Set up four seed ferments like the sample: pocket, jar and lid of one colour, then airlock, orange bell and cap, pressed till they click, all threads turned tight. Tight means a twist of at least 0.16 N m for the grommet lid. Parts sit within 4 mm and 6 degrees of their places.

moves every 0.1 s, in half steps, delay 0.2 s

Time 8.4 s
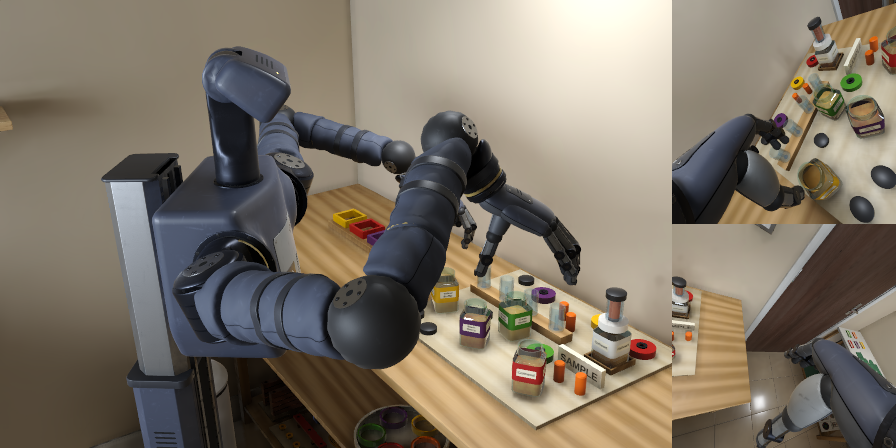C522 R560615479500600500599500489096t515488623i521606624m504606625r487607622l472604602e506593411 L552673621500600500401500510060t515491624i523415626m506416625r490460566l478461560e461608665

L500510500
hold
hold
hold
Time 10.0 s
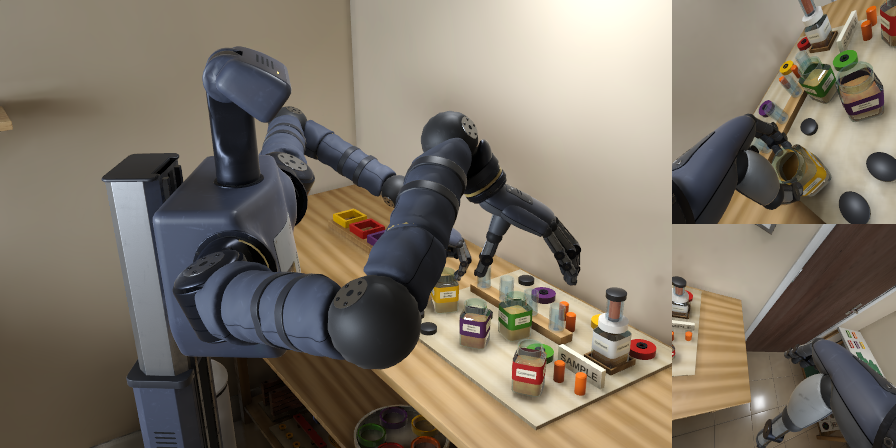C522 R560615479500600500599500488096t515488623i521606624m504606625r487607622l472604602e506593411 L553688621500600500400500510043t515487625i524428626m506428625r490460566l478461560e466610666

Lt501477496i499510497m499510497r500500497l501500497
L500496500500498500500t502470493i498515496m499514495
L500478502500494500500t501479496i499510498m500510497r500500497l501499497
L499456508500490500500t502481497r500500497l501499497
L495438532500478500500t502478495i499511497m500511496r500500497
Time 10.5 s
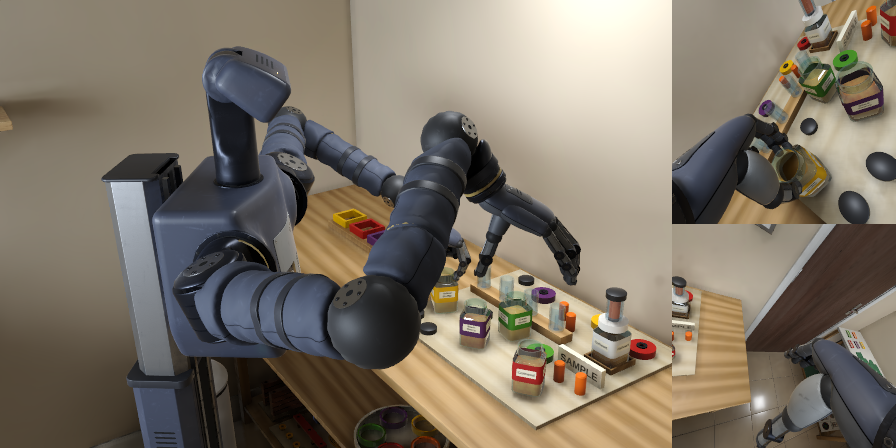C522 R560615479500600500599500488096t515488623i521606624m504606625r487607622l472604602e506593411 L552688622500600500400500509039t515484624i524429625m506429625r490460563l479461557e465609666

L490432561500468500500t502479496m499510496r500500497l500500498
L486448589498460500500t502476495i498512497m499511496r500500497l500500498e445482491
L482470607500458500500t502473494i498513497m499513496l500500498e449488489
L481484615500458500500t502472493i498514496m500513495r500499498l500499498
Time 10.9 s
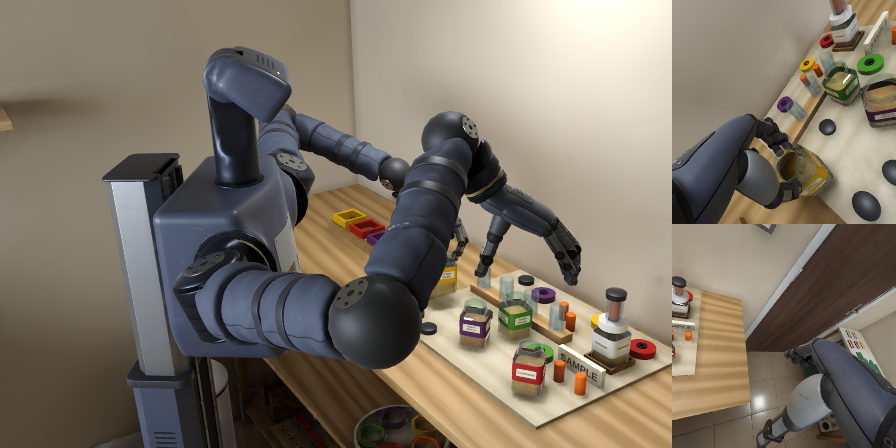C522 R560615479500600500599500489096t515488623i521606624m504606625r487607622l472604602e506593411 L551675631500600500400500490040t515484624i524429625m506429625r490460560l479460554e456606665

L483490615500458500500
L481490615500458500500r500499498l500499499
L477490614502456500500
L475490614502456500500
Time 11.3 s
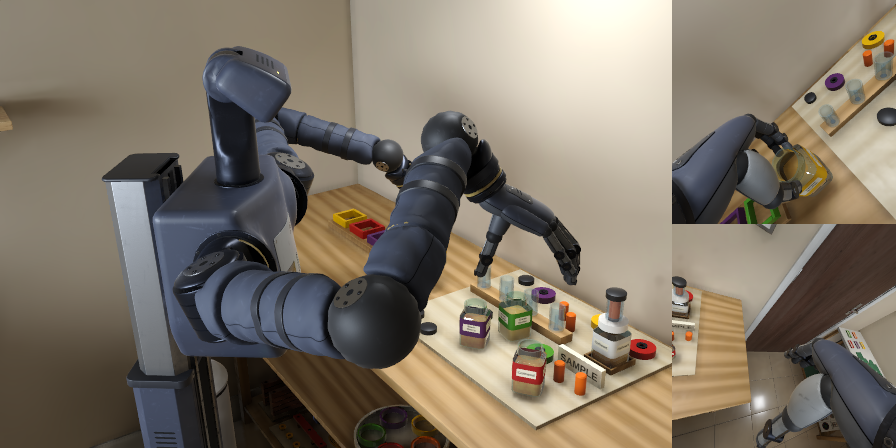C522 R560615479500600500599500489096t515488623i521606624m504606625r487607622l472604602e506593411 L547672656500600499409500459039t515483624i524429625m506429625r490459557l479459552e448603663

L472490612500458500500r499498499l500499499e486500497
L466490611500458500500e488502497
L460490609502458500500e492500497
L456490606502458502500
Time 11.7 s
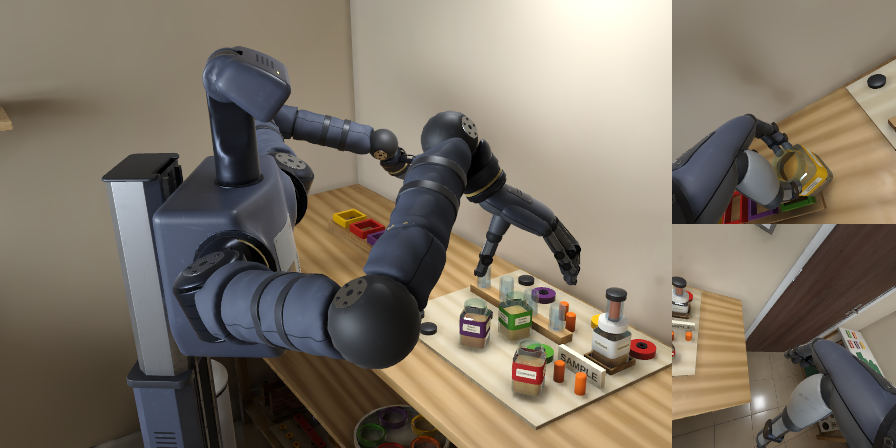C522 R560615479500600500599500489096t515488623i521606624m504606625r487607622l472604602e506593411 L542670680500600499426500432039t515483624i524429625m506429625r490458556l478458551e445602662

L452490604500458500500
L446490603500456500500
L442490601502456500500
L439490597502458500500
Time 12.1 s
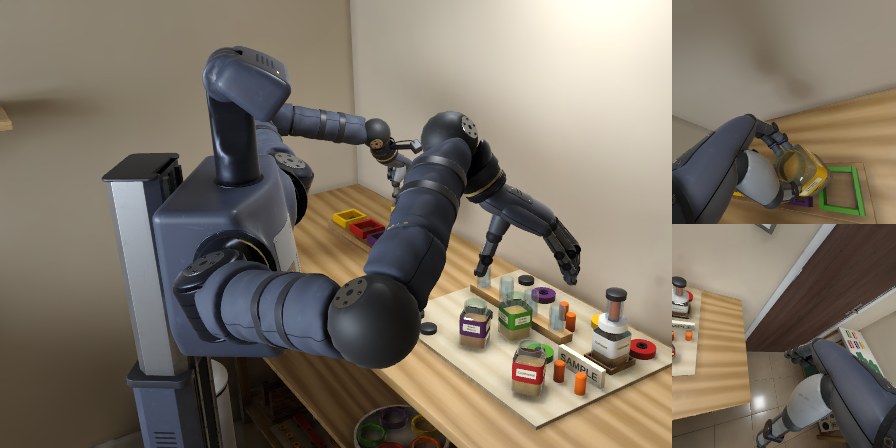C522 R560615479500600500599500489096t515488623i521606624m504606625r487607622l472604602e506593411 L532669704500600499451499413039t515483624i524429625m506429625r490457556l478458551e444601661

L435490594502458500500
L431490594502458502500
L431490594500458500500e517512508
L431492594500458500500e521518508
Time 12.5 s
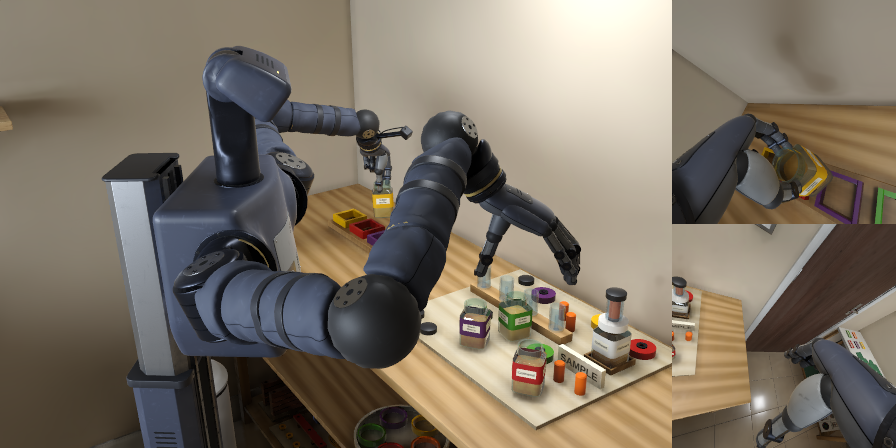C522 R560615479500600500599500489096t515488623i521606624m504606625r487607622l472604602e506593411 L519667725500600500482500402039t515483624i524429625m506429625r490457556l478458551e446601662

L433498590502458500500
L440520579502458502500
L450542564502462502500
L472552538502474500500
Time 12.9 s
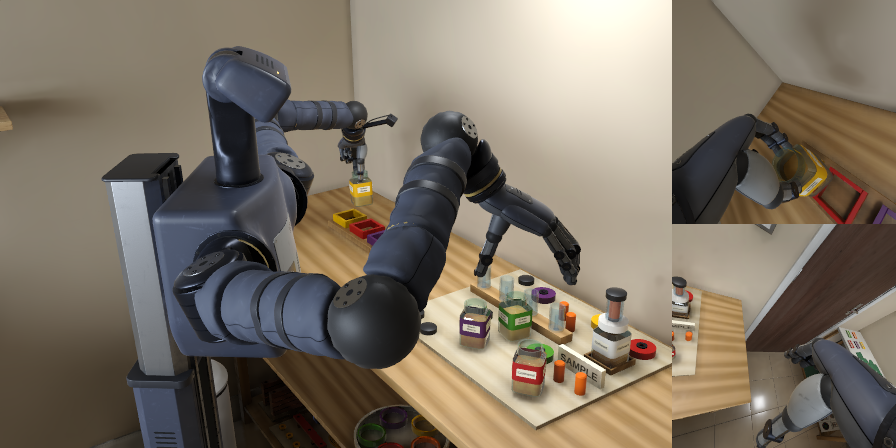C522 R560615479500600500599500489096t515488623i521606624m504606625r487607622l472604602e506593411 L504667746501600499514499401039t515483624i524429625m506429625r490457556l478458551e453605664

L491546515502486500500
L498528502
hold
hold
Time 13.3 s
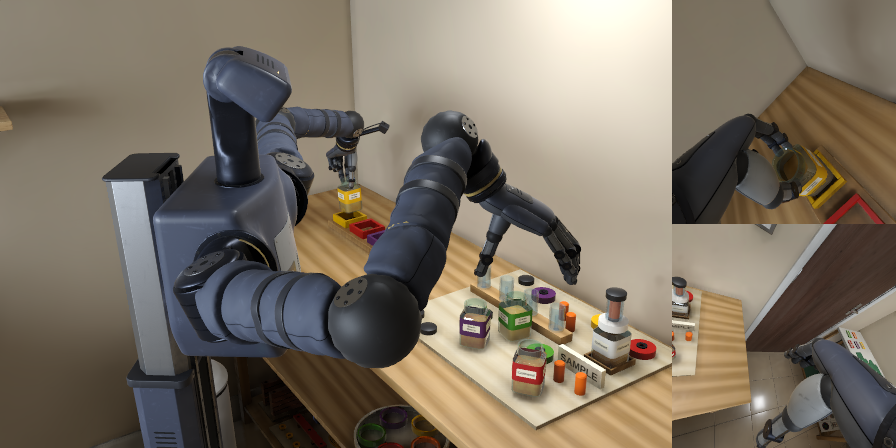C522 R560615479500600500599500488096t515488623i521606624m504606625r487607622l472604602e506593411 L499678753500600500530500405039t515483624i524429625m506429625r490457556l478458551e460609665

L500496498500500500500
L500498498
L498500496
L496500496
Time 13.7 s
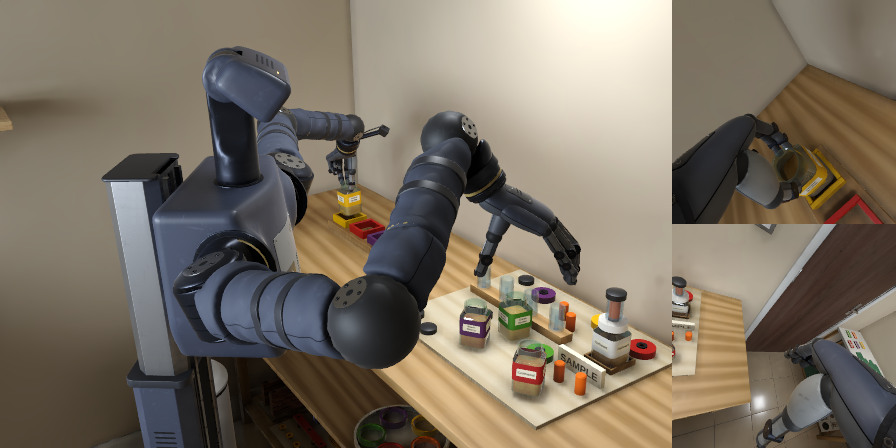C522 R560615479500600500599500488096t515488623i521606624m504606625r487607622l472604602e506593411 L499678753500600500530500405039t515483624i524429625m506429625r490457556l478458551e460609665

L496502498500498500500
L496502498
L498506498
L500508498
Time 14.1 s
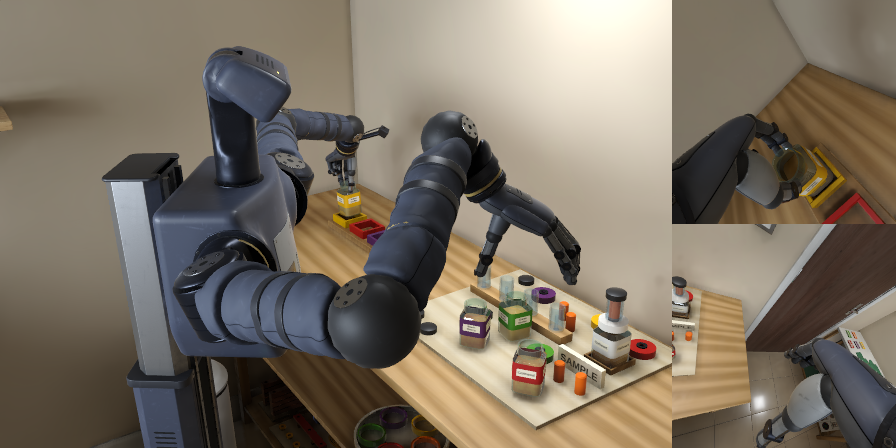C522 R560615479500600500599500488096t515488623i521606624m504606625r487607622l472604602e506593411 L498679752500600500531500405039t515483624i524429625m506429625r490457556l478458551e459609665

L500508498
L500508500
L500508500
L500510498
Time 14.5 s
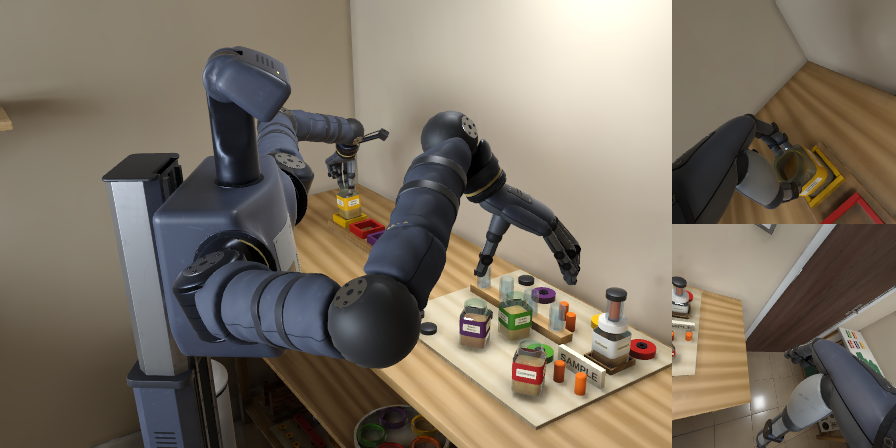C522 R560615479500600500599500489096t515488623i521606624m504606625r487607622l472604602e506593411 L498681752500600500531500405039t515483624i524429625m506429625r490457556l478458551e460609665

L500510498
L500508498
L500508500
L500508500
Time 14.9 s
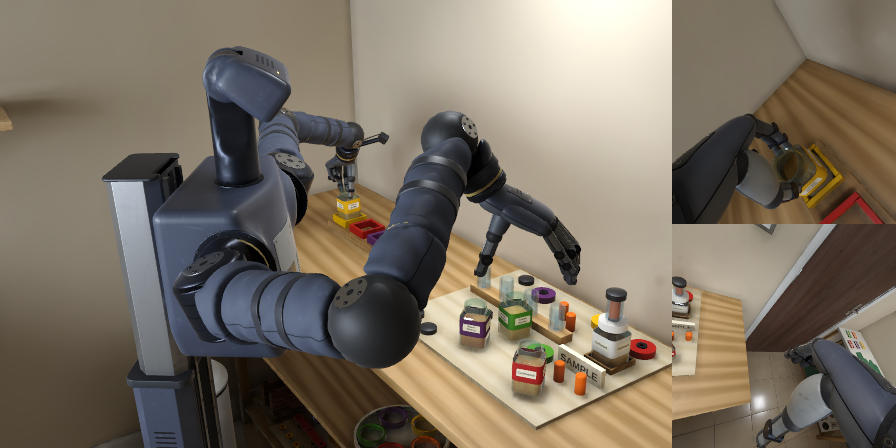C522 R560615479500600500599500489096t515488623i521606624m504606625r487607622l472604602e506593411 L498684752500600500531500405039t515483624i524429625m506429625r490457556l478458551e461610666

L500506498
hold
Lt504472493
L498500500
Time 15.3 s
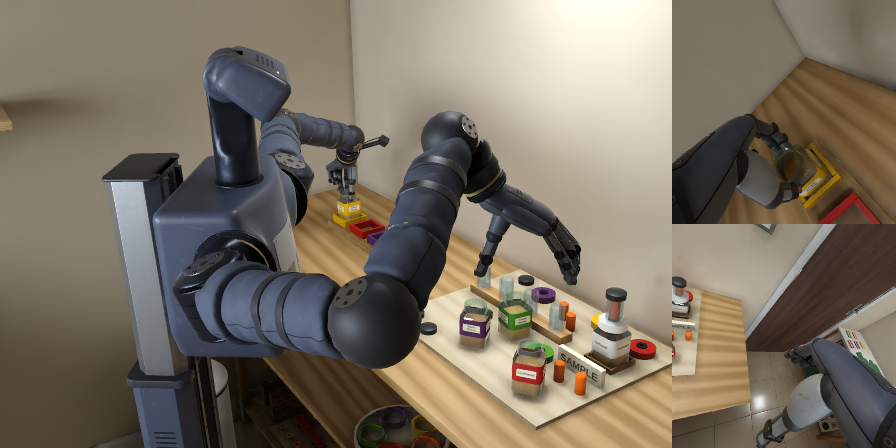C522 R560615479500600500599500488096t515488623i521606624m504606625r487607622l472604602e506593411 L498685752500600500531500405039t515483624i524429625m507429625r490457556l478458551e461610666

L500498500
hold
hold
hold
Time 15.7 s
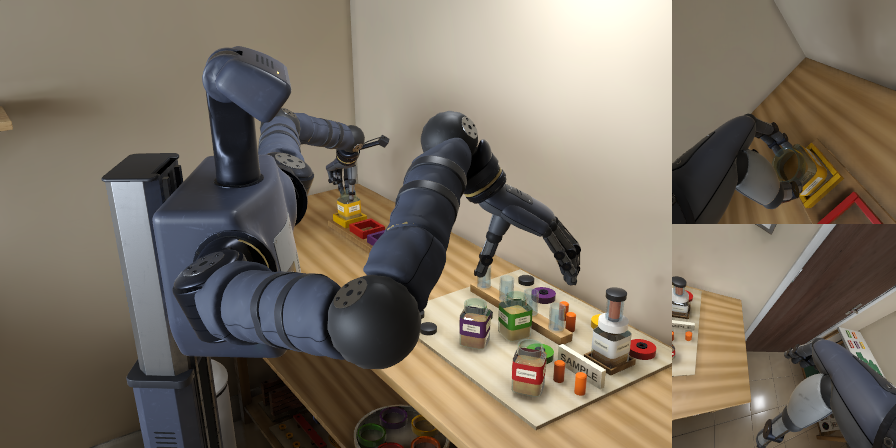C522 R560615479500600500599500488096t515488623i521606624m504606625r487607622l472604602e506593411 L498685752500600500531500405039t516483624i524429625m507429625r490457556l478458551e461610666

hold
L500500500500502500500t501484497i499508498m500508497
L498502498t500499500i500501500m500501500
Lt500501500i500499500m500499500
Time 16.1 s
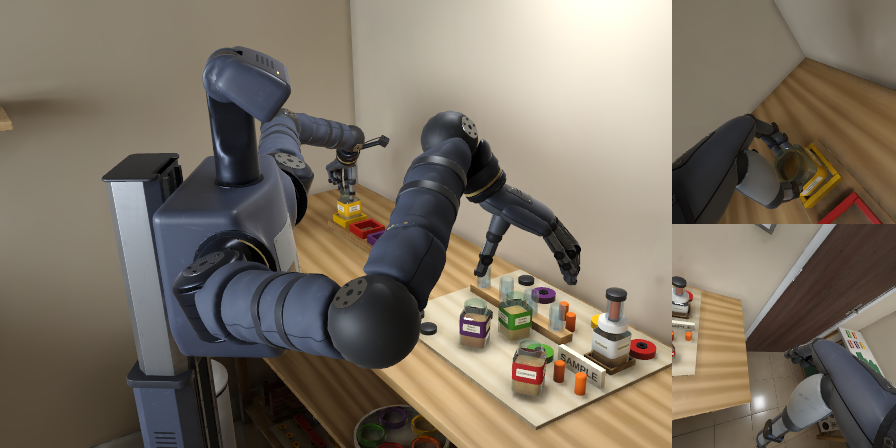C522 R560615479500600500599500488096t515488623i521606624m504606625r487607622l472604602e506593411 L498685752500600500530500405040t516483624i524429625m506429625r490457556l478458551e461610666

L498500500t500502500i500497500m500497500
L500496500t500503500i500496500m500496500
L500490500t499506500i500492500m500492500r500501502l500501501
L500472500t499507500i500489500m500490500r500502504l500502504
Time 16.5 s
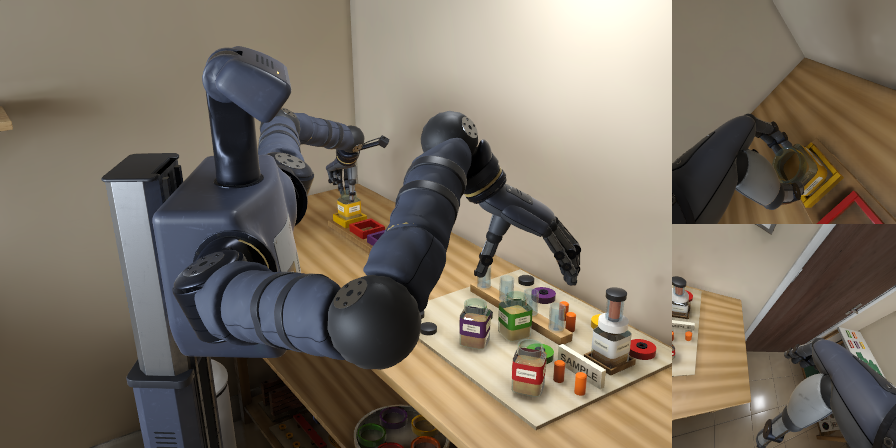C522 R560615479500600500599500488096t515488623i521606624m504606625r487607622l472604602e506593411 L498685752500600500530500405046t517487625i524426625m507426625r490457556l478458551e461610666

L505454492t499504500r500501503l501503504
L525450466500502500500t499501500r500501506l501501505
L550458438500506500500t499499500m500498500
L566474420500508500500r500500504l500500503
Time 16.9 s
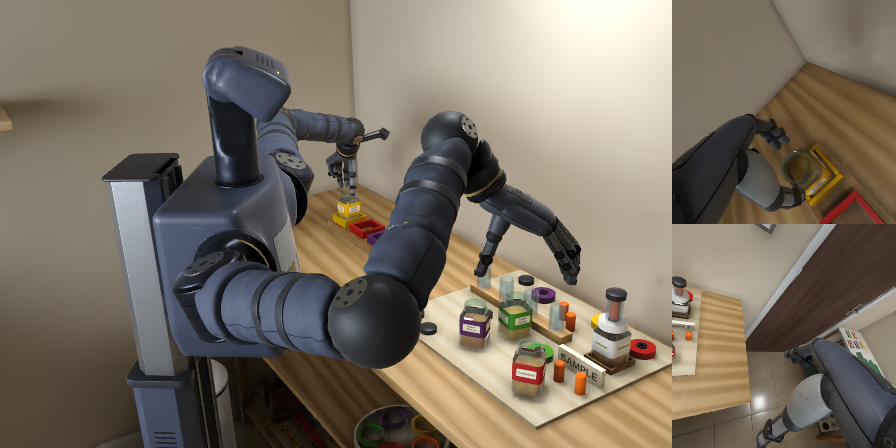C522 R560615479500600500599500489096t515488623i521606624m504606625r487607622l472604602e506593411 L500677749500600500530500405062t515492625i524415625m507416625r490459560l478461555e457607665

L575488410500508500500r500500502
L577496405498510500500r500500502l500500502
L577498405498510500500
L577498405498508500500l501500501
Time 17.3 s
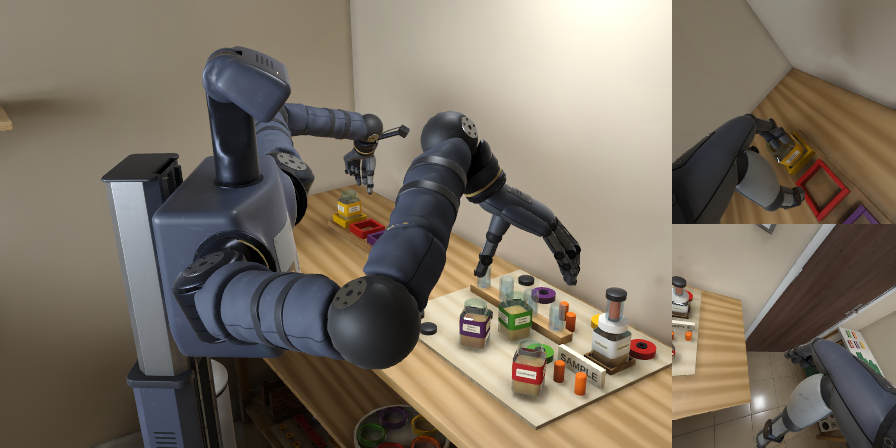C522 R560615479500600500599500488096t515488623i521606624m504606625r487607622l472604602e506593411 L513673733500600501525501403061t515492625i524415625m507415625r490459564l478461558e455604664

L577498405498508500500
L577498405498508500500
L577498405500508500500
L575498405500508500500
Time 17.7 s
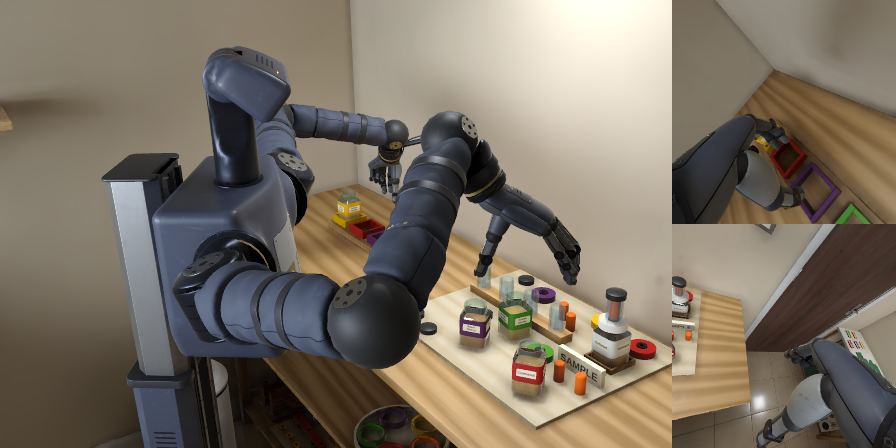C522 R560615479500600500599500488096t515488623i521606624m504606625r487607622l472604602e506593411 L532673709500600500518500402061t515491625i524415625m507415625r490459566l479461559e460605665

L573498402498510500500
L570496400498510500500
L566496396498508500500
L562496395500508500500
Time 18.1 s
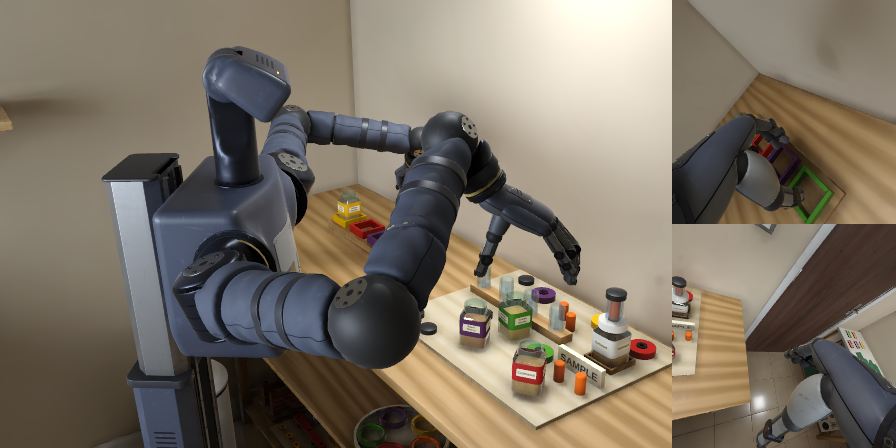C522 R560615479500600500599500488096t515488623i521606624m504606625r487607622l472604602e506593411 L548672688500600500511500401061t515491625i524415625m507415625r490459566l479461559e470611666

L558496393500508500500
L554498391500508500500
L550498390500510500500
L547498388498510500500e572528481
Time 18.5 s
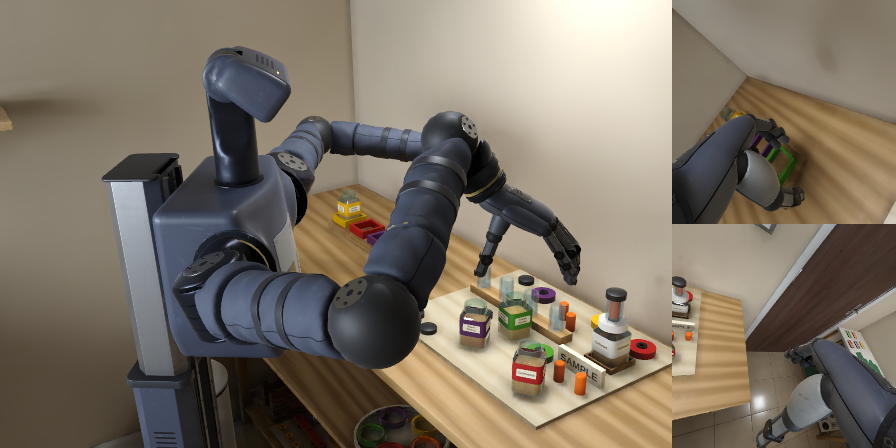C522 R560615479500600500599500488096t515488623i521606624m504606625r487607622l472604602e506593411 L560671665500600500505501400061t515491625i524415625m507415625r490459566l479461559e485618664

L543496385498508500500e581524471
L539496383500508500500
L533498383500508500500e582508461
L529496382498508500500e582478457
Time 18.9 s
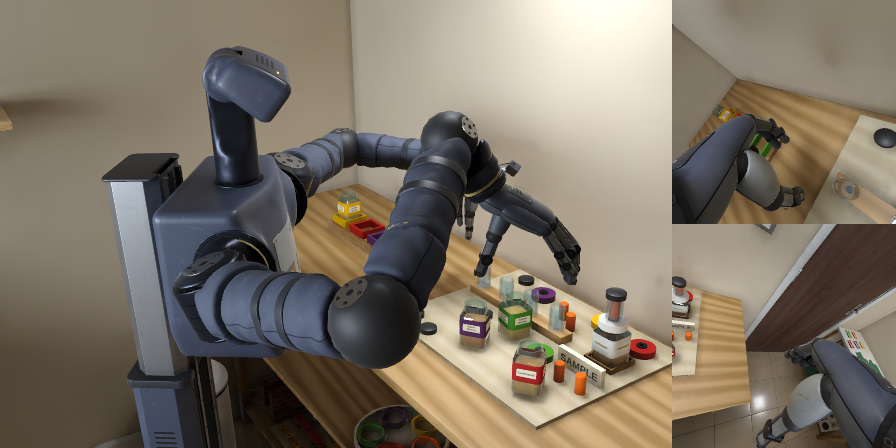C522 R560615479500600500599500488096t515488623i521606624m504606625r487607622l472604602e506593411 L570670640500600500498500400061t515491625i524415625m507415625r490459566l479461559e502624658

L525494382498508500500e583462451
L521496379500510500500e581462445
L517496379500510500500e580466439
Re500500500 L513496379500508502500e575468431
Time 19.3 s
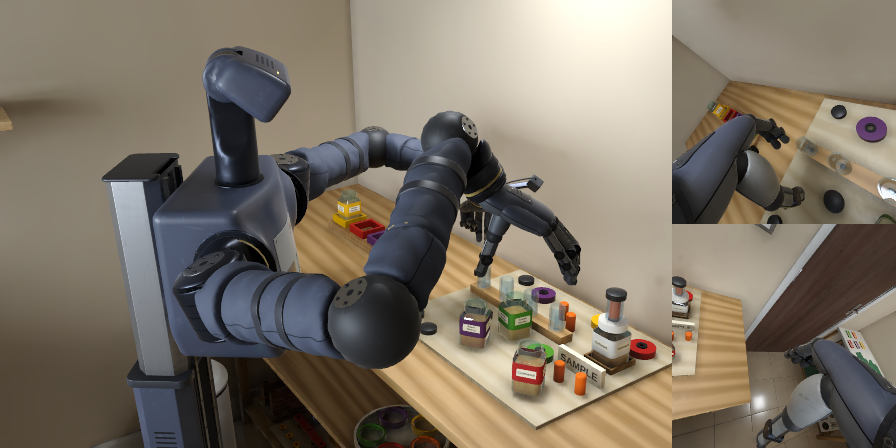C522 R560615479500600500599500488096t515488623i521606624m504606625r487607622l472604602e506593411 L575670614500600500492500400061t515491625i524415625m507415625r490459566l479461559e520618648

L511496379498508502500e571466422
L511498379498508500500e566454414
L511496379498510500500e559438405
L509496378500508500500e553426388
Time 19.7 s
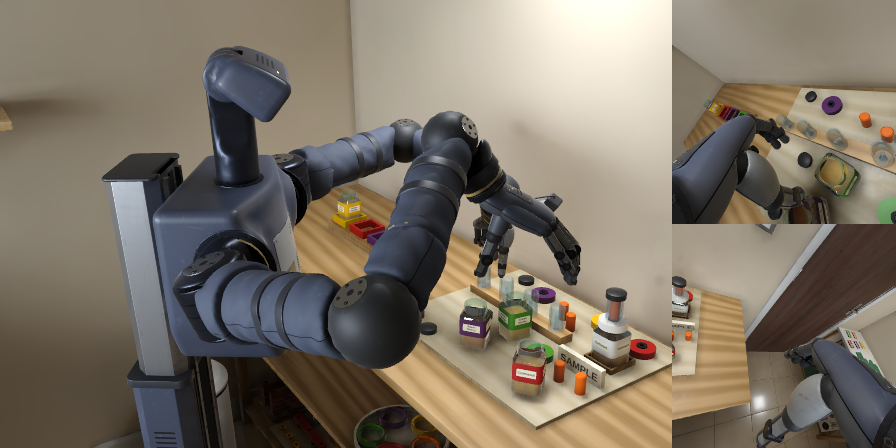C522 R560615479500600500599500488096t515488623i521606624m504606625r487607622l472604602e506593411 L578669588500600500486500401061t515491625i524415625m507415625r490459566l479461559e535610631

L509494378500508500500e541422379
L509496378498508500500e533450383
L509502380498510500500e528486388
L508522392498510500500e523512404
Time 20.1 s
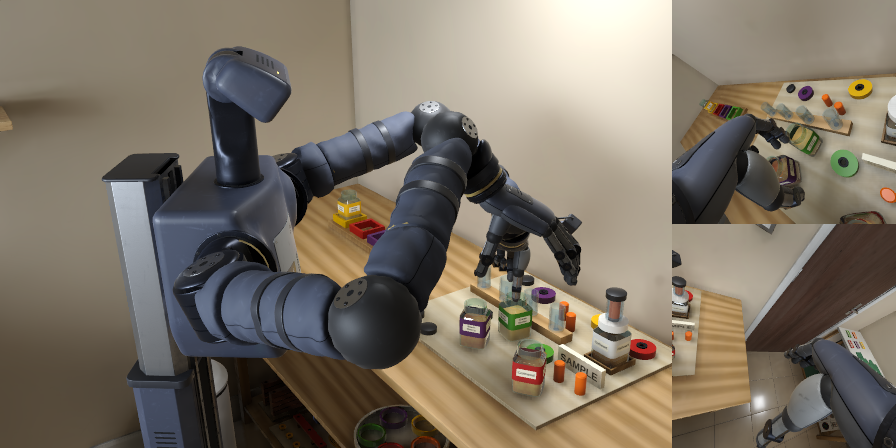C522 R560615479500600500599500488096t515488623i521606624m504606625r487607622l472604602e506593411 L580668561500600500480500402061t515491625i524415625m507415625r490459566l479461559e545596605

L508540410498508500500
L505550444
L502550476500504500500
L498532496
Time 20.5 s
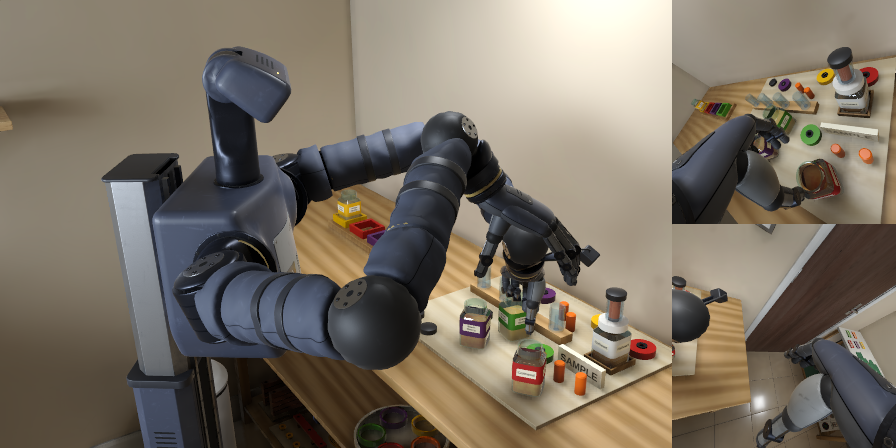C522 R560615478500600500599500488096t515488623i521606624m504606625r487607622l472604602e506593411 L581676542500600500475500403061t515491625i524415625m507415625r490459566l479461559e549601587

hold
L500500502
hold
L500502500t500496500i499504500m500504500
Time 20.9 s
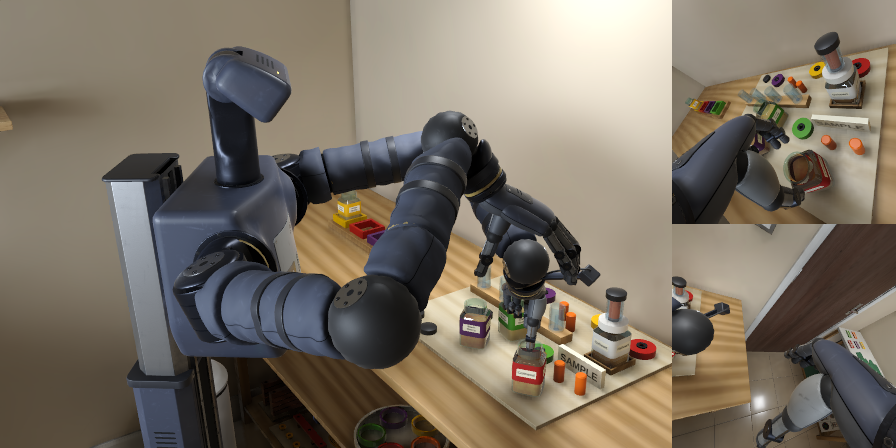C522 R560615479500600500599500489096t515488623i521606624m504606625r487607622l472604602e506593411 L581680541500600500473500404061t515491625i524415625m507415625r490459566l479461559e549603586

L500512502i499505500m500505500
L500524504t500496500i500505500
L500530504t500496500i500505500m500505500
L500530502t500496500i500505500m500505500
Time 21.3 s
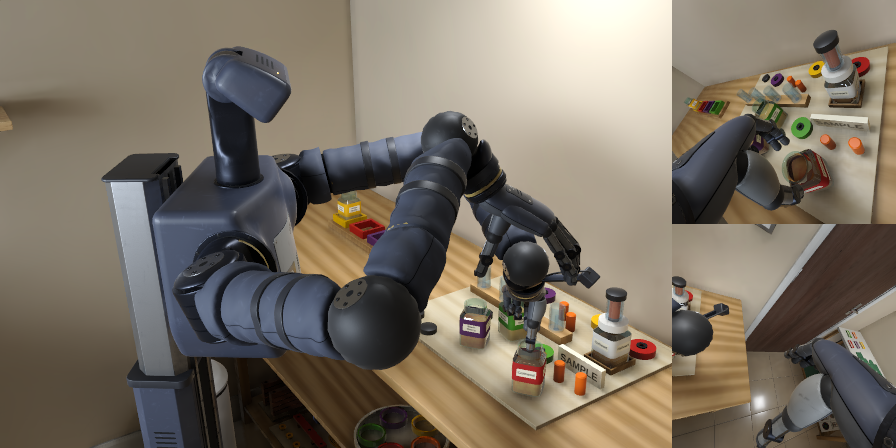C522 R560615479500600500599500488096t515488623i521606624m504606625r487607622l472604602e506593411 L581682542500600500473500404054t515488625i523419625m507419625r490459566l479461559e549604586

L500522500t500496500i500505500
L500514500t500496500i500505500m500504500
Lt500501500i500505500m500504500
Li500505500m500504500
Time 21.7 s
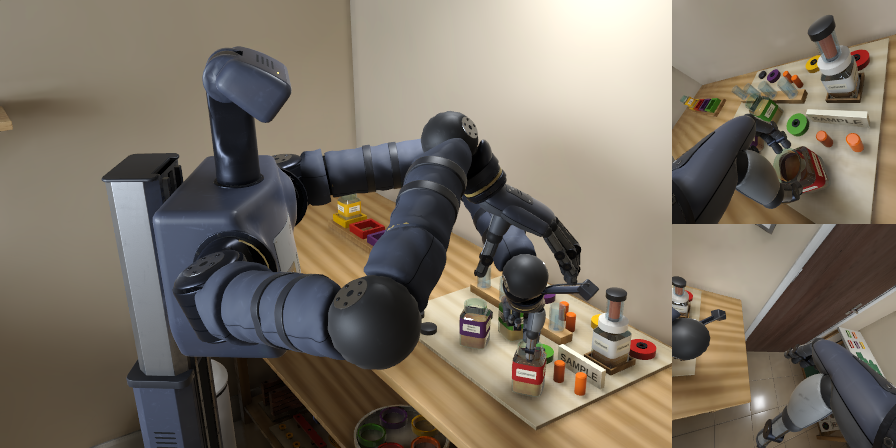C522 R560615479500600500599500488096t515488623i521606624m504606625r487607622l472604602e506593411 L581687542500600500473500404044t515484625i524426625m507425625r490459566l479461559e550608586

L500500500t500495499i500502500m500501500
Lt501482497i499506499m499505499r500500498l500500498
Lt502471494i499510497m499509497r500500497
Lt503470493i499513497m499512496l501500497
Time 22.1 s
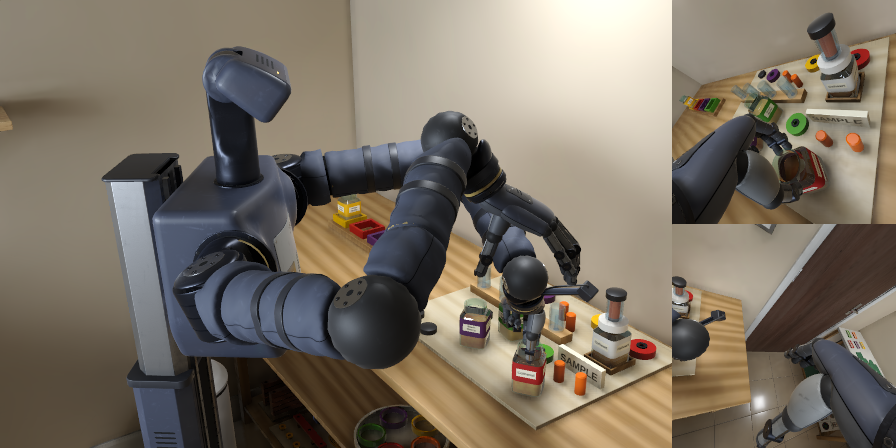C522 R560615479500600500599500488096t515488623i521606624m504606625r487607622l472604602e506593411 L581688542500600500473500404041t515484624i524428626m506427625r490459565l479461559e550608586

L500496502t502470492i498516496m500514495r500500497
L500478502500498500500r500500497l501499498
L500454504500496500500l500500498e495468508
L503426516500494500500r500500497l500500498e492452521
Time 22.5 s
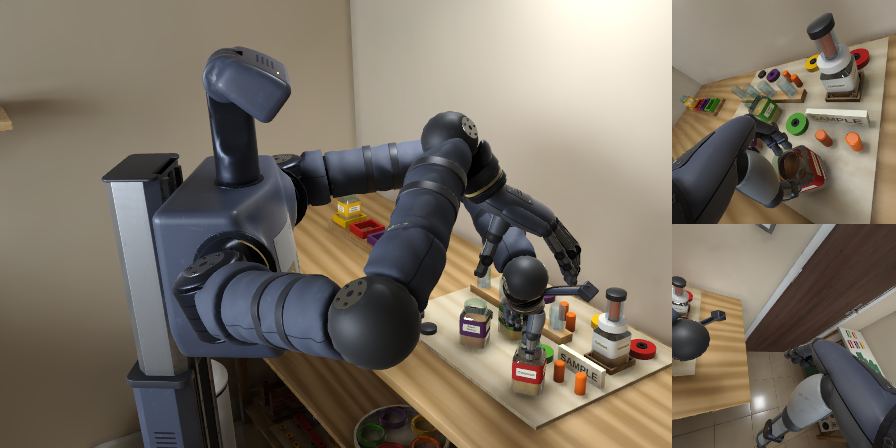C522 R560615479500600500599500488096t515488623i521606624m504606625r487607622l472604602e506594411 L581686542500600500474500403039t515481624i524428625m506427625r490459561l479460556e550608586

L505406535500490500500e487440535
L508408561500488500500t503471492r500499497l500499498e479430548
L510424585500488500500e474436564
L515442602500486500500e473458576
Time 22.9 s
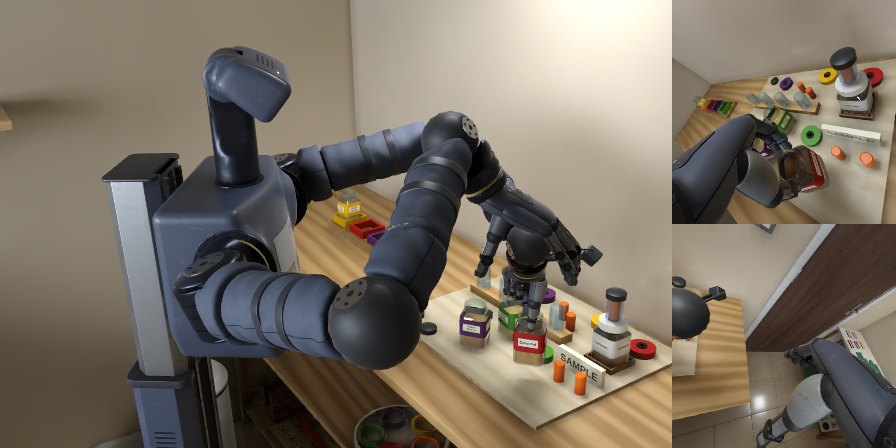C522 R560615478500600500599500489096t515488623i521606624m504606625r487607622l472604602e506593411 L582671547500600500479500402039t515481624i524428625m506427625r490459559l479460554e548599590

L516460610500486500500r500499498l500499498e472478582
L516474614500488500500e470490582
L515482616502488500500e469496577
L515488616502486500500e467500571
